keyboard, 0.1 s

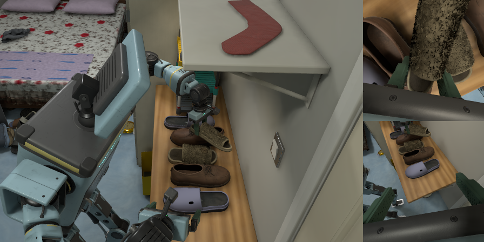R 18 707 479, 27 58 77, 96 -12 -25, 110. L 142 1018 1150, 10 99 -10, -67 -1 -74, 45. Base. Camera 1152, 3 64 77, 100 -5 0

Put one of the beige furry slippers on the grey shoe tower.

L> x9 B -6 8 2.2
